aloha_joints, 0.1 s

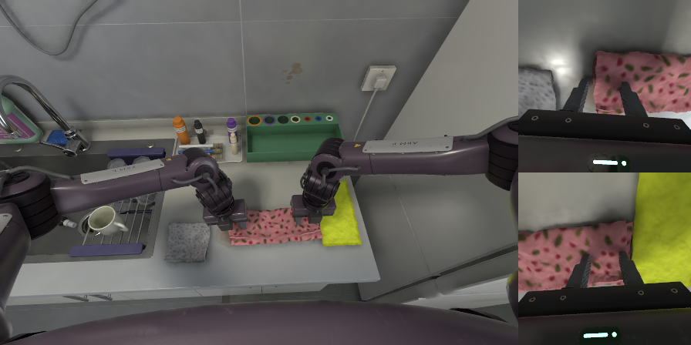R joints 77 36 -115 96 -58 -14 -32, 419 -161 26, 0 0 -100, 1 -100 0, 42. L joints 60 29 -93 90 -65 -22 -35, 413 59 21, 0 -13 -99, 1 -99 13, 48. Torso joints 823. Base. Camera 128 -4 722, 56 -3 -83, -5 -100 0
[1.047, 0.500, -1.623, 1.571, -1.129, -0.381, -0.605, 0.44, 1.342, 0.628, -2.000, 1.672, -1.019, -0.237, -0.562, 0.38, 0.823, 0.000, 0.000, 0.000]

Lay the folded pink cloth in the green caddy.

[1.040, 0.497, -1.628, 1.560, -1.114, -0.384, -0.617, 0.44, 1.331, 0.625, -2.004, 1.661, -1.005, -0.246, -0.570, 0.38, 0.823, 0.000, 0.000, 0.000]
